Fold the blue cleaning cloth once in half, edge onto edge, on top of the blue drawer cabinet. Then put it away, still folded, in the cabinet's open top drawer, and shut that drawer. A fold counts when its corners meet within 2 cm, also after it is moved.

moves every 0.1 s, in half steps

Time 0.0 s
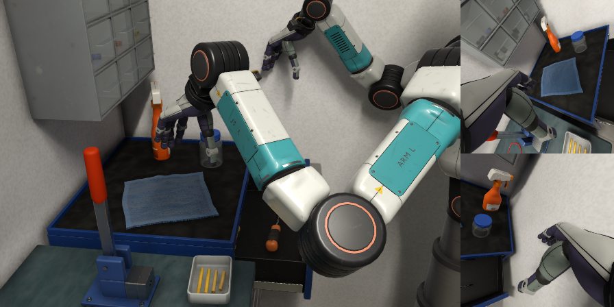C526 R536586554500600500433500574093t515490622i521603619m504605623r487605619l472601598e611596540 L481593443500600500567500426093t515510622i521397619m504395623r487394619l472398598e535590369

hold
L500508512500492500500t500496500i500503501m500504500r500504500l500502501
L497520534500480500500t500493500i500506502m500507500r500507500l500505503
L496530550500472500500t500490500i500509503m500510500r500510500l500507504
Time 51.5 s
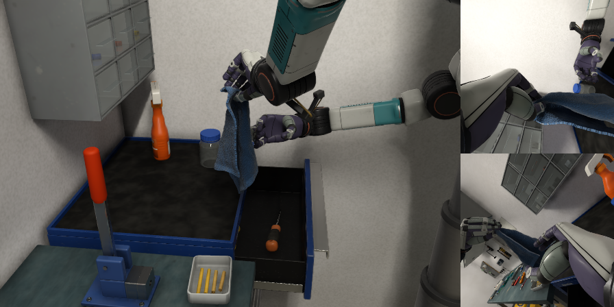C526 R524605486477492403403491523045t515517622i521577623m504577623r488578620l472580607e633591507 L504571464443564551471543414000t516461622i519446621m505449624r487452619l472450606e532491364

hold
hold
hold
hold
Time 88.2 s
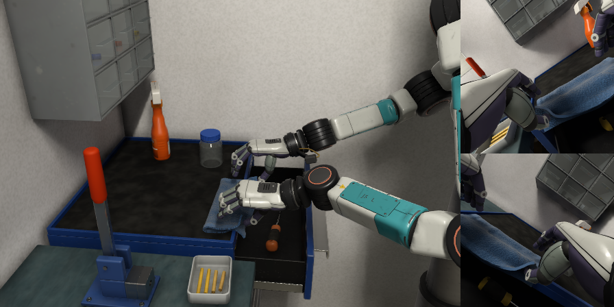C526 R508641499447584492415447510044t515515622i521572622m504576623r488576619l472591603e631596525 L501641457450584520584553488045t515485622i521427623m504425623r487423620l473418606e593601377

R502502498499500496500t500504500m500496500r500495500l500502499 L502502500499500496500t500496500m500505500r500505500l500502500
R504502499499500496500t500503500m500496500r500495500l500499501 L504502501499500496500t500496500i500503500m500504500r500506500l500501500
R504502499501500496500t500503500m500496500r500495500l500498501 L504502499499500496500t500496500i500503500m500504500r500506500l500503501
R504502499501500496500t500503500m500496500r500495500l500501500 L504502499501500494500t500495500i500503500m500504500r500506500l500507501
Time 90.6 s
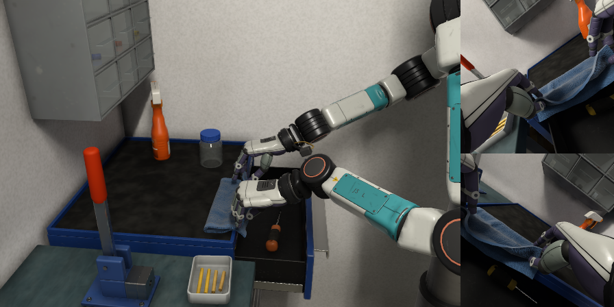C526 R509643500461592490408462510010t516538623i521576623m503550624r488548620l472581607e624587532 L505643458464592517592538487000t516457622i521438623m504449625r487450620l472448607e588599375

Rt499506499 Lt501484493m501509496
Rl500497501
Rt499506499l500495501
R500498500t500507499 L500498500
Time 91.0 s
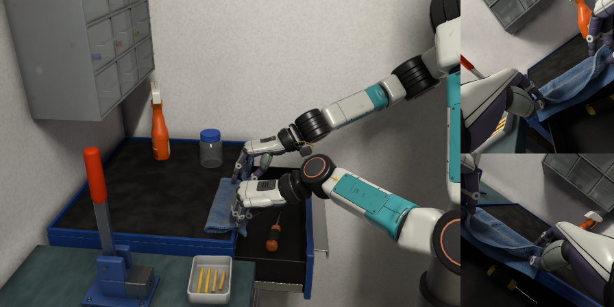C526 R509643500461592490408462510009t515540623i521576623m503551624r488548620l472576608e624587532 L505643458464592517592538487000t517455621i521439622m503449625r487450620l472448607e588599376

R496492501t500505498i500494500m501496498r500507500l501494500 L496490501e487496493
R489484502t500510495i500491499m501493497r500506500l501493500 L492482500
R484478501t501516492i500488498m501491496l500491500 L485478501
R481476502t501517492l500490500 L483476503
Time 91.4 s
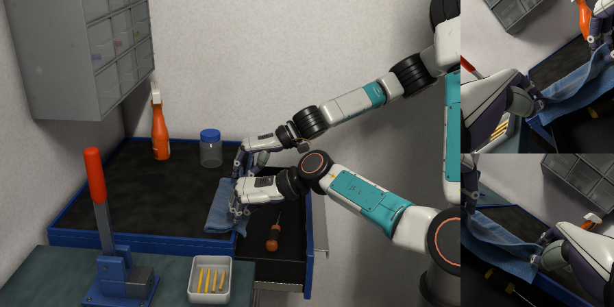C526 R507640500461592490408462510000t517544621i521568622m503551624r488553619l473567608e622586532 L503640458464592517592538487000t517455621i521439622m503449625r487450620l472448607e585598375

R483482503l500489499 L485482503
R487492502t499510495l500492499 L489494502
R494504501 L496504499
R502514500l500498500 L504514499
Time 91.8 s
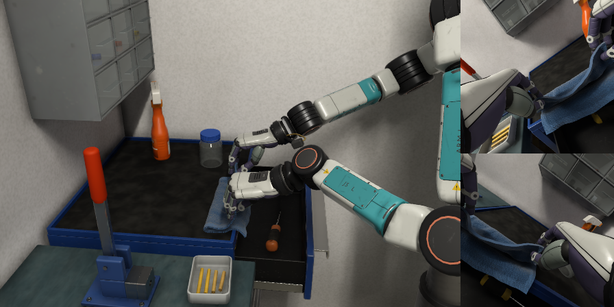C526 R504639501461592490408462510000t518549620i521565622m503550624r488554620l472556607e619584532 L500639458464592517592538487000t517455621i521439622m503449625r487450620l472448607e582598375

R508518500 L511518498
R509518498 L513518498
R509516498 L510516500
R506510499 L506512499
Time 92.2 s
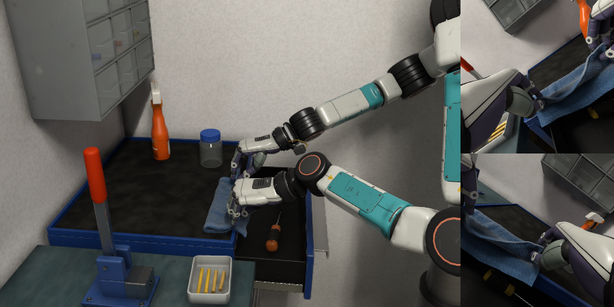C526 R506643500461592490408462510000t518549620i521565622m503550624r488554620l472555607e621586530 L503643458464592517592538487000t517455621i521439622m503449625r487450620l472448607e585599376

hold
hold
hold
R498498500t499504498i499500501m501497498r500503501l499503501 L498496500t500491496i499502500m501505497r500497501l499497501
R496496501t497486503i500510502m500515502r499514502l497514501 L494494501t498510501i500490502m500487501r499486502l497488502
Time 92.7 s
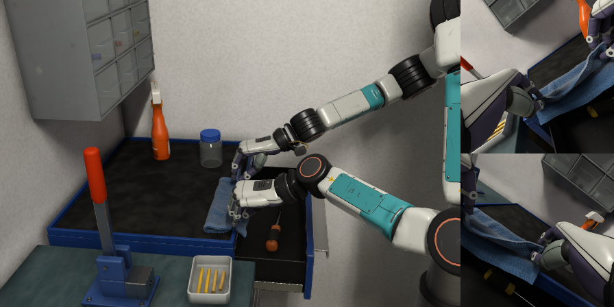C526 R506643500461592490408462510000t518549620i521566622m503550624r488554620l472556607e621587530 L503643458464592517592538487000t517455621i521439622m503449625r487449620l472447607e586599376

R496494499t497464504i500520501m499534502r499531501l497528499 L494494501t498532502i500476501m500471500r499468502l497470499
R498496500500498500500t497456503i500522500m500536499r500532499l500527497 Lt497540501i500473500m501467499r500468500l500471498
R502496498t499468500m502524497l502517497 L502498500502500500500t499531499r501479498l502477496
R506498499502498502500m502511497l502509497 L504498499502500502500m501486498
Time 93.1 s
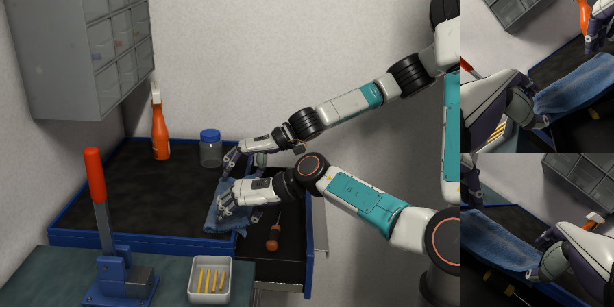C526 R505642500461592490408462509062t516510623i521588623m503586624r487588620l470585606e621586531 L502642458464592518592538487061t515490623i521412623m504417624r487416621l471416606e585599376

R509500498t500495499l502506498 L506498499t500505499r501493498l502493498
R511498498499500504500t500499499 L506498499499500504500
R509498498499500504500r500501500 L506500499501500504500
R509500498501500504500 L506500499r500499500
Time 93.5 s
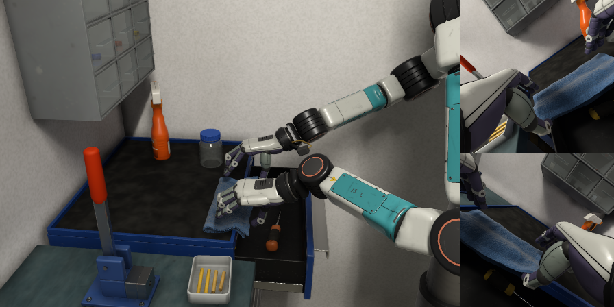C526 R507642500459591490409460509070t515505622i521590623m504590623r487590620l472590604e623588531 L503642458462591518590541487070t515495622i521410623m504410623r488409619l473409604e587600376

R509498498 L507500497502500502500
R509498498499500504500 L507498497499500504500
R508500500 L506498499499500504500
R508500500502500502500 L506500499501500504500
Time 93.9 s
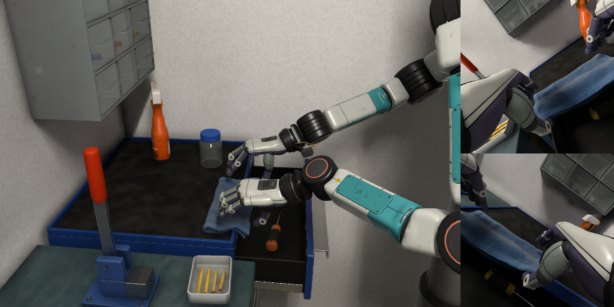C526 R509642500457590490410458509070t515505622i521590623m504590623r487591620l472590604e626590530 L504642458460590518589543487070t515495622i521410623m504410623r488409620l473409604e590600376

R509498498501500504500e510504502 L506500499
R509498496e512506502 L506498499502500502500
R509500498500500502500e513508498 L506498499501500504500
R511500498499500504500e513508496 L506500499
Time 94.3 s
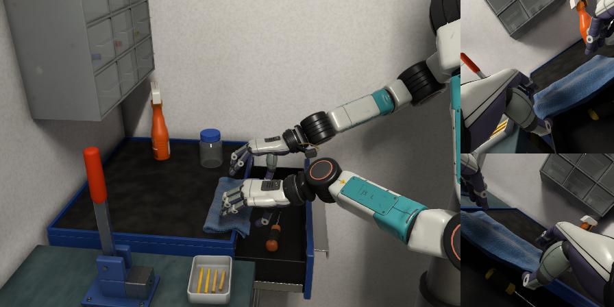C526 R510642499455589490411456509070t515505622i521590623m504590623r487591620l472590604e629591531 L505642458458589519588545487070t515495622i521410623m504410623r488409620l473409604e592600376

R509498496501500506500e515510495 L506500499499500504500e506498499
R509500496501500506500e516514491 L508500500501500506500
R509502494501500504500e516516489 L508502500501500506500
R509500494501500504500 L510500500501500504500
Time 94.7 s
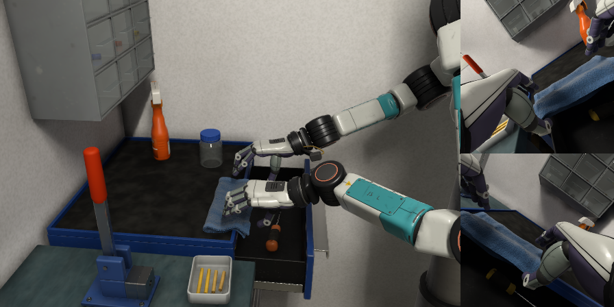C526 R512642499451587491413452508070t515505622i521590623m504590623r487591620l472591604e632594529 L507642457454587519587548487070t515495622i521410623m504410623r488409620l473409604e595600377

R510500492501500506500 L510500500501500504500
R508500491501500506500 L508500502501500506500
R510502492501500506500 L508500502501500506500
R509500496501500506500 L508500500501500506500
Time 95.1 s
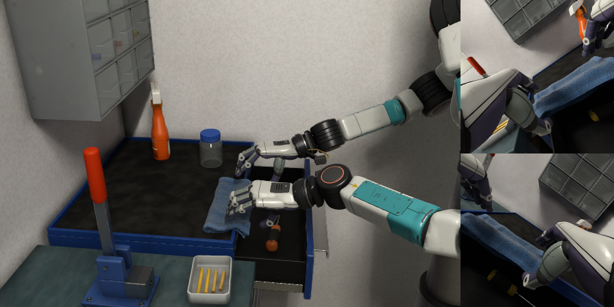C526 R514642497448585491415448508070t515505622i521590623m504590623r487591620l472591604e636597526 L508642458451585520585552488070t515495622i521410623m504410623r488409620l473409604e599600378

R507500497
hold
hold
hold
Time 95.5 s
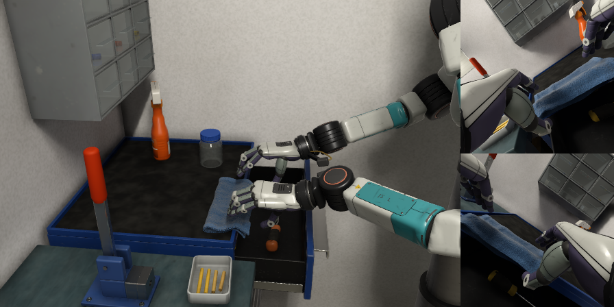C526 R515642497446584491416447508070t515505622i521590623m504590623r487591620l472591604e637598525 L509642458449584520584553488070t515495622i521410623m504410623r488409620l473409604e600600378

R498508498499498506500 L500508500501500506500
R498516498500496512500 L500516500502500511500
R496520499501496515500 L498522500504500513500e515508515
R496522499501496515500 L498524500503500515500e504506511
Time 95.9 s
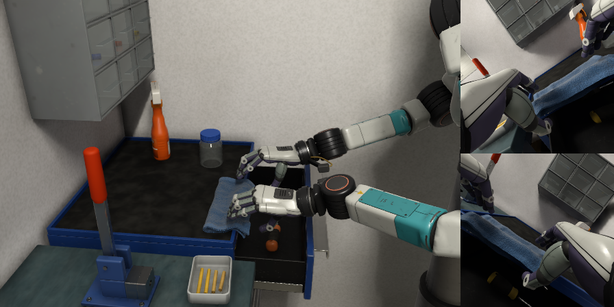C526 R514645496441580490419441506070t515505622i521590623m504590623r487591620l472591604e639602518 L508645458444580521580559488070t515495622i521410623m504410623r488409620l473409604e603602380

R496524501499496514500 L496524501501500515500e496506509
R496524501499498514500 L493522503502500513500e492506511
R485520503500500510500 L483516503502500511500e484508511
R471514502500500508500 L471510504502500509500e477510514
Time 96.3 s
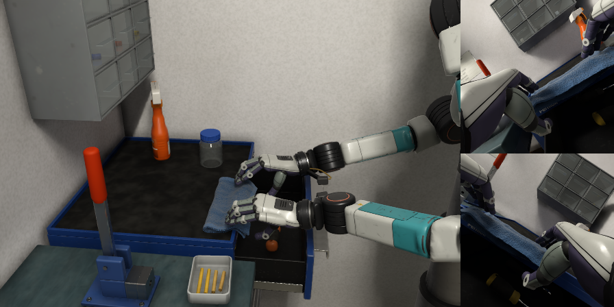C526 R512650497434574488425434505070t515505622i521590623m504590623r487591620l472591604e639607504 L506650458436574522574567489070t515495622i521410623m504410623r488409620l473409604e601603383

R462504505 L462506507e482512521
R464500505e455484489 L462502505500500502500e486510520
R476492505e473486505 L477494504
R491488502e492494511 L494488501
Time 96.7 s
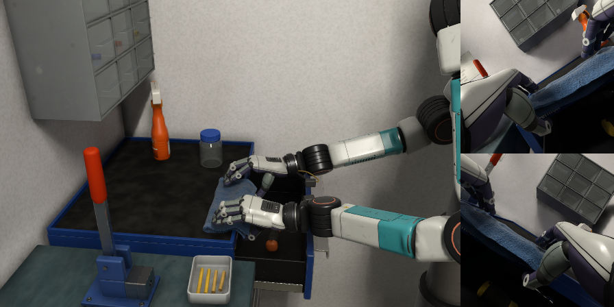C526 R505650497432572488427432505070t515505622i521590623m504590623r487591620l472591604e630604500 L499650459435572522572568489070t515495622i521410623m504410623r488409620l473409604e597605386

R500484500e507500516 L502482500
R504478499e514504519 L504478499
R506476499e515502527 L506476499500500498500
R506476499500500498500e513498535 L509478498499500496500
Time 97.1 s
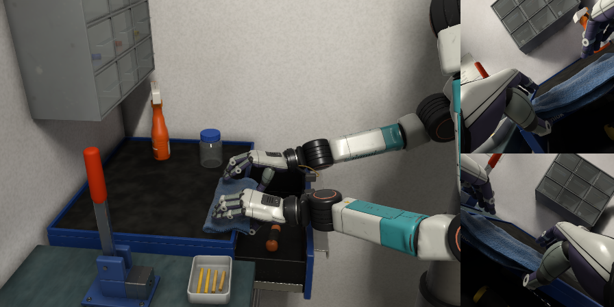C526 R505646497432573488427432505070t515505622i521590623m504590623r487591620l472591604e633604504 L500646459435573522573568489070t515495622i521410623m504410623r488409620l473409604e599604385

R502476498499500494500e506490542 L504478499499500494500
R498478498500500492500e496484548 L498478500500500492500
R492478500500500490500e485476554 L490480500498500489500
R491484502498500487500 L489484502498500489500e481498492
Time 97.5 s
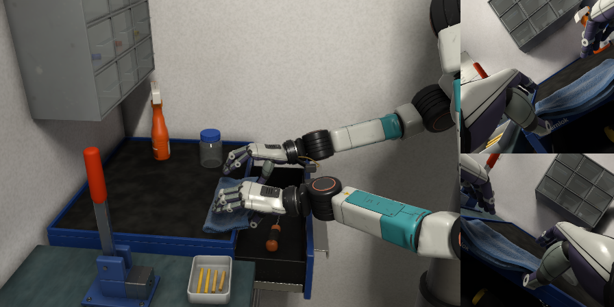C526 R505641497437576489423437505070t515505622i521590623m504590623r487591620l472591604e632601514 L499642459440577521577563489070t515495622i521410623m504410623r488409620l473409604e598603383

L493490503500500492500e490500498
R500498502
hold
hold
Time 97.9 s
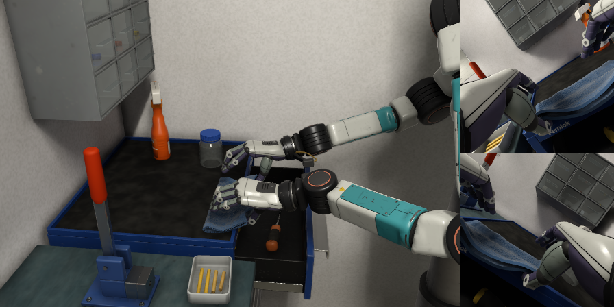C526 R504640498439579488421439505070t515505622i521590623m504590623r487591620l472591604e630599518 L499641459443579521579560489070t515495622i521410623m504410623r488409620l473409604e596603383

hold
R498500500501502494500t500501500i500498500m500499499r500499500l500499501 L500500500499500496500t500499500i500502500m500501499r500501500l500501501
R498502502500506490500t500504500i500495500m500495499r500496500l500496501 L498500500498500491500t500496500i500505500m500505499r500504500l500504501
R497500504500506490500i500494500m500495500 L496500499498500491500t500496500i500506500m500505500
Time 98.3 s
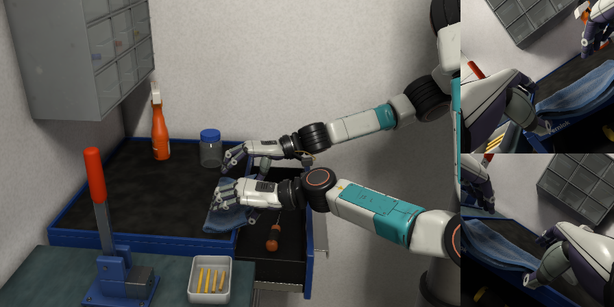C526 R504641498442581489418442507067t515506622i521587623m504589622r487589620l472589604e629597520 L498641459445581520581558488067t515494622i521412623m504411623r488411620l473411604e595603382

R498502500500506490500t500504500i500493500m500495500r500496500l500497501 L498502500498500489500t500496500i500507500m500505500r500504500l500503501
R500500500500508490500i500493500m500495500r500496500l500501500 L500502500498500489500t500497500i500507500m500505500r500505500l500499500
R500500500500506490500t500502500i500493500m500495500r500496500l500501500 L500502502498500489500i500507500m500505500
R498500500500504490500t500503500i500494500m500495500r500496500l500498501 L498502500498500489500t500498500i500506500m500505500r500505500l500502501
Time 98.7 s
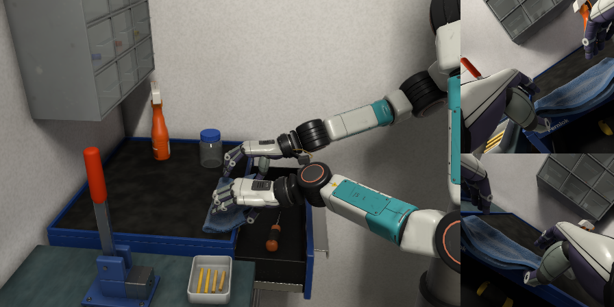C526 R504641498448585492415449511055t515510622i521579623m504582623r487584620l472588605e626595522 L498642459452585519585551488055t515489622i521421623m504418623r488416620l473412605e590602380

R498502502500502490500t500503500i500495500m500495500r500495500l500496501 L498500500500500490500t500497500i500505500m500505500r500505500l500504501
R498502500498500489500t500504500i500495500m500495500r500495500l500496501 L498502500500500490500t500496500i500505500m500505500r500505500l500504501
R500502500498500487500t499504500i500496500m500495500r500495500l500497501 L500502500498500489500t500496500m500505500r500505500l500503501
R500502500498500487500t499504500i500496500m500496500r500495500 L500502500498500489500t500496500i500504500m500505500r500505500l500501500
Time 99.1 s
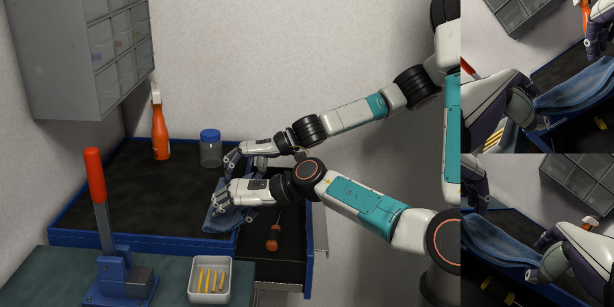C526 R504642498455589492411456512044t515515622i521572623m504576623r487578620l472583606e623591525 L498642459459589519589544487045t515485622i521427623m504424623r488422620l473416606e586601379

R500502500498500489500t500504500i500496500m500496500r500495500l500498500 L500502500498500489500t500496500i500503500m500504500r500505500l500501500
R500502500498500489500m500496500r500494500l500496501 L500502500498500489500i500503500m500504500r500505500l500504501
R500500500498498489500t500504500i500496500m500496500r500494500l500497501 L502500500498500487500t500496500i500503500m500504500r500505500l500503501
R502502500498498487500t500504500i500496500m500496500r500494500l500499500 L500500500498500487500t500496500i500503500m500504500r500505500l500501500
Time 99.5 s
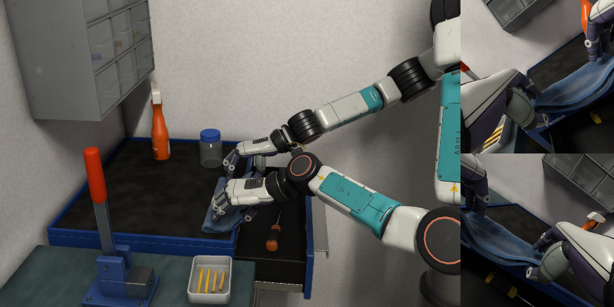C526 R504643498463592490408464512036t515519622i521568623m504571623r487571620l472580607e619587528 L498643459466593517592536487037t515482622i521431623m504429623r488429620l473419607e582600378

R502502500498500487500t500505500i500496500m500496500r500494500l500497500 L500502500498500489500t500495500i500503500m499504500r500506500l500503501
R502500498500500492500t500505500i500496500m500496500r500494500l500495501 L502502500498500491500t500495500i500504500m499504500r500506500l500505501
R502500498500500492500t500505500i500496500m500496500r500494500 L504500499498500491500t500495500m500504500r500506500
R502500498499500494500t500505500i500496499m500496500r500494500l500494501 L504500499499500494500t499495500i500504500m500505500r500506500l500505501
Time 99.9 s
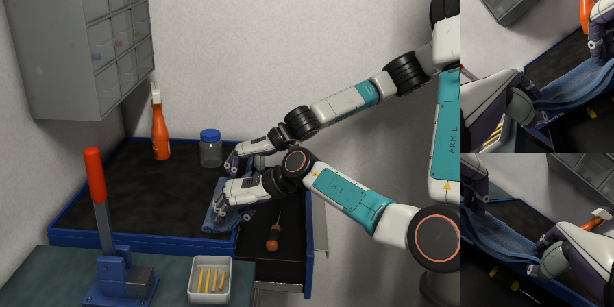C526 R505644498470595490405471512025t515524622i521563623m504566623r487564620l472575608e616583529 L499643459473595516595529486026t516476622i521435623m504434623r488436620l473424607e579599377

R504500499499500494500t500505500i500496499m500496500r500494500l500494500 L502502498499500494500t499495500i500504500m500505500r500506500l500505500
R506502499499500494500t500505500m500496500r500494500l501496500 L502502498499500494500t500495500i500504499m500505500r500506500l500505500
R504500501499500494500t500505500i501500500m500496500r500494500l501497500 L504500499499500494500t500495500i500504499m500505500r500506500l500504500
R502500500500500492500t500505500i500501500m500496500r500494500l500496500 L504500499499500494500t500495500m500505500r500506500l500506500
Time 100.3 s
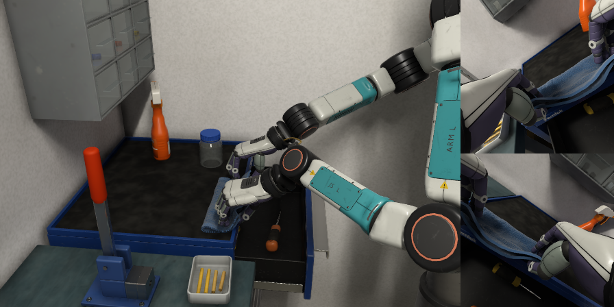C526 R506644498474596489404476513015t515530622i521559622m504561623r487556620l473569608e615582530 L500644459478596516596524486015t515470622i521440622m504441623r488443620l473430608e577599377

R502500498499500494500t500505500m500496500r500494500 L504500499499500494500t500495500i501500500m500505500r500506500l500506500
R502500498499500496500t500505500m500496500r500494500l500498500 L502500500499500494500t500495500i500499500m500505500r500506500l500505500
R502500500499500496500t500505500i500504501m500496500r500495499l500496500 Lt500495500m500505500r500505500l500504500
Rt500505500i500505501m500496500l500494500 L502498500498500498500t500495500m500505500l500504500
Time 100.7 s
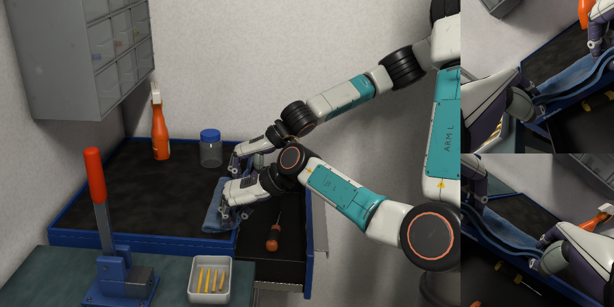C526 R506644498479597488403480513008t515536622i521561622m504556623r487549620l472565608e614580531 L500644459482597515597521486007t515465622i521440622m504446623r488451620l473436608e576598377

R500498500500500498500t500505500m500495500l500494500 Lt500494500i500499501m500505500l500504500
Rt500505500m500495500l500493499 Lt500493499i500494501m500506499l500504500
Rt500506499i500501500m500494499l500493499 Lt500492499l500505500
R502500500t500507499m500493499 Lt500493499m501504499l500505499
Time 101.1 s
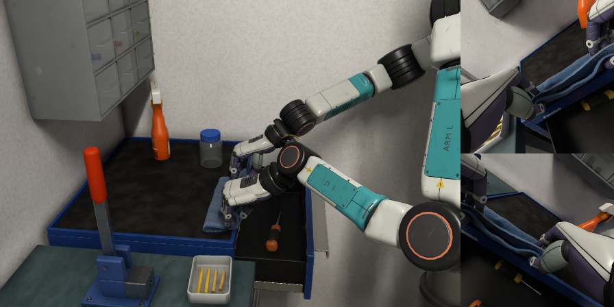C526 R506644498479597489403481513006t515538623i521565623m504553624r487548619l472556607e613580531 L501644459482597515597520486006t515463623i521436623m503448625r488452620l473441608e575598377

Rt500508499l500498500 Lt501491497i500504500m501505498r500498500l500507499
Rt500508497i500498500m500496498r500504500 Lt501487495i500508499m501508497r500499500
Rt501513494i500494499m501494496l501499500 Lt502483493i500509498m501509496
Rt501517493i500492499m501492496r500502500 Ll500502500
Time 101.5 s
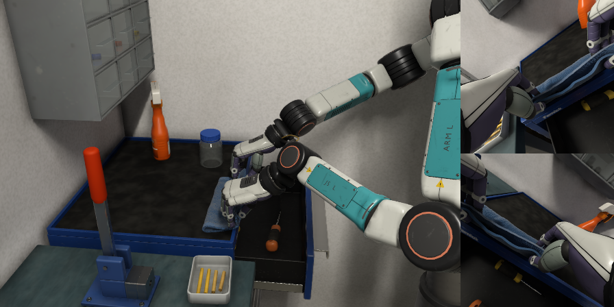C526 R506644498479597489403481513003t516540623i521563623m504553625r487551619l472554607e613580531 L501644459482597515597520486001t516460623i521441622m503447625r488451620l472448607e575598377

L500500500500500498500i500505499
Rl500499500
hold
Rt501515494i500496499m501490496l500499500 Lr500501500
Rr500499500
hold
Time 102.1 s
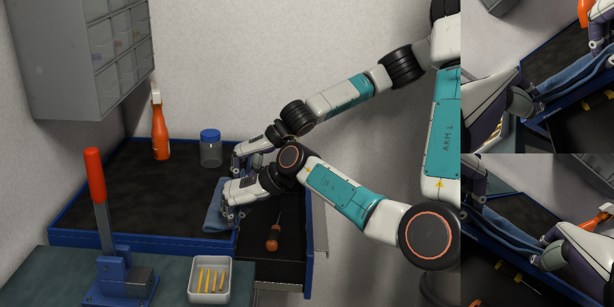C526 R506644498479597489403481513001t516542623i521560622m504554625r487550619l473552607e613580531 L501644459483597515597519486000t516459623i521441622m503447625r488452620l472449606e575598377

Re511522484
Re520540469
Re522544464
Re520540463
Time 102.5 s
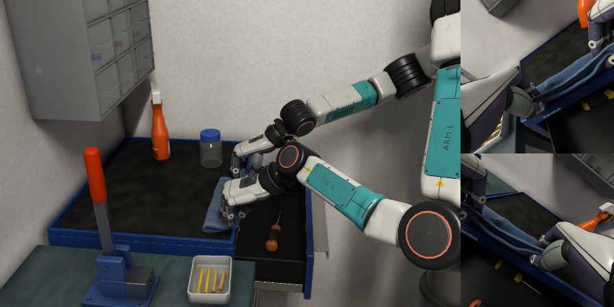C526 R506644498480597488403481513001t516542623i521560622m504554625r487550619l473552607e617586526 L501644459483597515597519486000t516459623i521441622m503447625r488452620l472449606e575598377

Re517538458
R498498498e515536454
Re514532452
Re511526455
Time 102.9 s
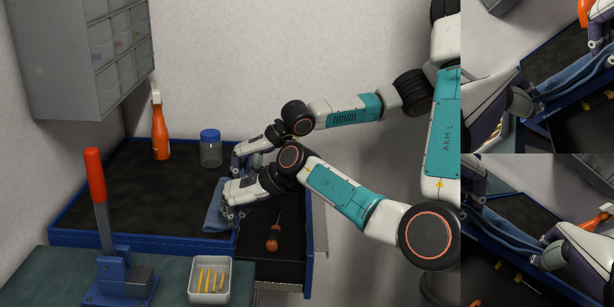C526 R506644498479597488403481513001t516542623i521560622m504554625r487550619l473552607e620594516 L501644459483597515597519486000t516459623i521441622m503447625r488452620l472449606e575598377

R502500500
hold
hold
hold
